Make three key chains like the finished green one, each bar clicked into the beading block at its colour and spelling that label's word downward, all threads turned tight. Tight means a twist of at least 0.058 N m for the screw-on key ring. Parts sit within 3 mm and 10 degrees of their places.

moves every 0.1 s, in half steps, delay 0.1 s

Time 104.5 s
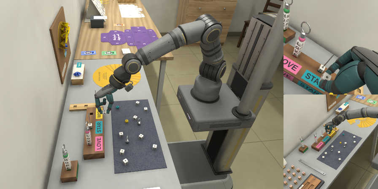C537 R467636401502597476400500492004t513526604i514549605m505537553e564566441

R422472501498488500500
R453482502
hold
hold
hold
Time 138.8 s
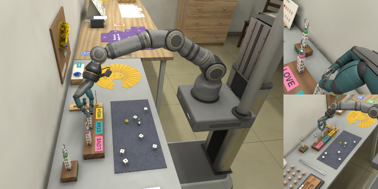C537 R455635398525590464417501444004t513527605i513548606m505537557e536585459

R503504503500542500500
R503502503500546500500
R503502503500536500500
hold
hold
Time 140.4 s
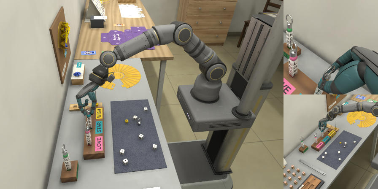C537 R455636398514590459405501468008t514524605i513551606m505537557e543577457

R500498506502500500500t499486500i499516500m500500504
R504490524511500503500t499483500i499517500m500500504
R511482543523500509500i499513500
R517476543532500513500t500493500m500500502
R522472531536500514500
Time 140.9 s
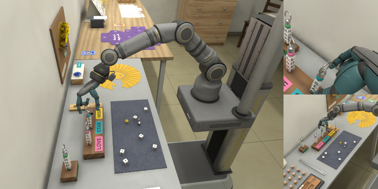C537 R456635401512593465405500469037t513505605i512573606m505536561e544575457

R523474519538500513500
R523478509540500513500
R519482503540500513500
R518490499538500513500
R528494495529500509500
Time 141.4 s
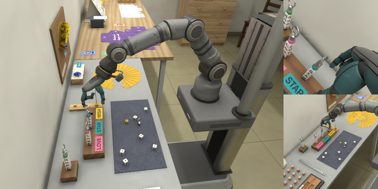C537 R460631405504599490405500468039t513504605i512574606m505536562e552570452

R537496491
R539496484
R535498477502500501500
R523500469
R511500468
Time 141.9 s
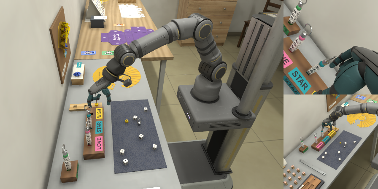C537 R466631403500600500405500469039t513504605i512574606m505536562e558567448

R496498468i501501500
R482500471
R473500482
R468500496i501502499
R468500512
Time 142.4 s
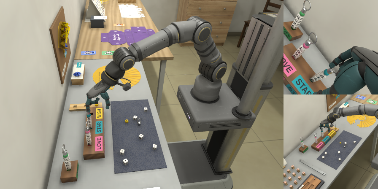C537 R464631397500600500405500469039t513504605i513574606m505536562e556569445

R475500523
R485500531i500502500
R499500535i499503500
R512498530
R525500525
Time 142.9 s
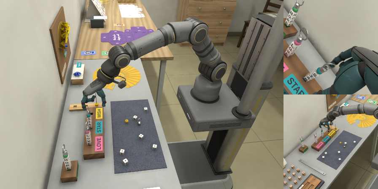C537 R461631401500600500405500468040t513504605i514576605m505536562e554570446

R532498511i499499500
R532498498i499498500
R527498483i500497500
R518500473i500496500
R504500468
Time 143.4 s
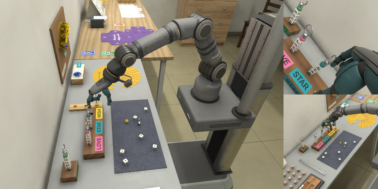C537 R466631402500600500405500469040t513504605i512577605m505536562e558567448

R492500467
R478500477
R468500487i501501501
R466500504i501502501
R469500516
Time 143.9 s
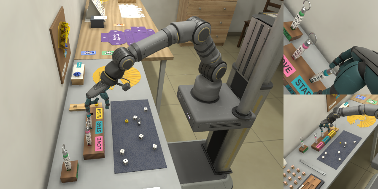C537 R464631397500600500405500469038t513504605i513573606m505536562e556569445

R480500528
R492500533i500502499
R506498533i500503499
R517498529
R527498518i499501500
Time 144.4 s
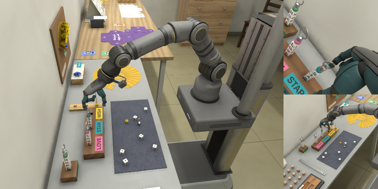C537 R461631402500600500405500468039t513504605i514576605m505536562e554570447

R532498504
R531500490i499498500
R523500478
R511500470i500496500
R498500466
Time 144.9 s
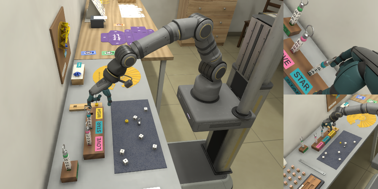C537 R466631402500600500405500469040t513504605i511576605m505536562e558567448

R482500471
R473500482
R468500496i501501501
R468500510i501502501
R474500521i501502500
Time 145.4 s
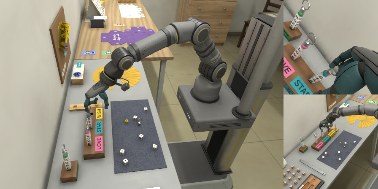C537 R463631397500600500405500469038t513504605i513573606m505536562e555569445

R485500531
R498498533i500503499
R512498532
R523498525i499502500
R530500513
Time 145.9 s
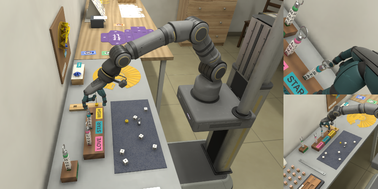C537 R462631402500600500405500468040t513504605i514576605m505536562e554569447

R531500499i499499500
R527500485i499498500
R518498475i499497500
R509498469i500496501
R497498470
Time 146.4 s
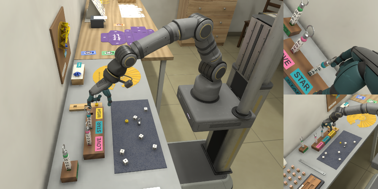C537 R466631402500600500405500469040t513504605i510576605m505536562e558567448

R487502474i503498501
R483502482
R483502488i503503500
Ri503507500
Ri502509499
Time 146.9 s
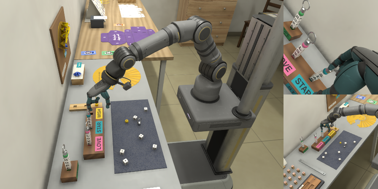C537 R465630398500600500405500469035t513504605i512566606m505536562e557568446

Ri502512499
Ri501513499
Ri501515499
Ri501516498
Ri501517498
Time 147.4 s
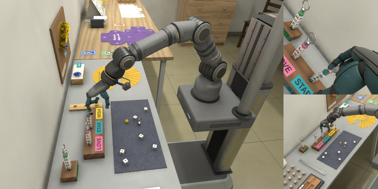C537 R465630398500600500405500469036t513504605i514568606m505536562e556569445

R493502498i500517498
Ri500517498
hold
Ri500516497
Ri499516497
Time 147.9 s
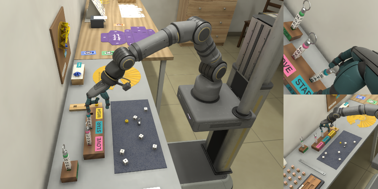C537 R465630398500600500405500469038t513504605i514573606m505536562e556569445

R496500499t500504499i499500499
R500500500t500510500i499491500
R504496499t500511500
R510490500t500503500i500496500
R512476505t500507499i501492499m500500498
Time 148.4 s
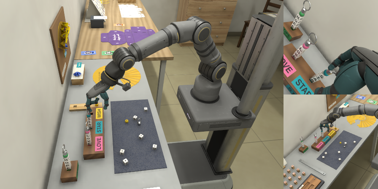C537 R465630397500600500405500468026t513513605i513565606m505536562e556569445

R505464519498502499500t500510498i501489498m500500497
R491470548491504498500t500502500i500499500m500500501
R479496582484506496500m500500502
R470524611478508495500m500500502
R464542629474510494500
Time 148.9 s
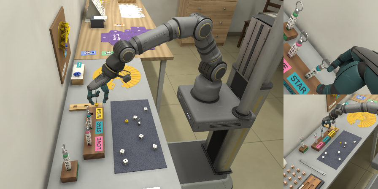C537 R464627404501600495404500470020t513517604i513562605m505536562e558566449

R464550635472512495500
R462552637471512493500
R464556637471512493500
R464562635471510493500
R468572619474510494500
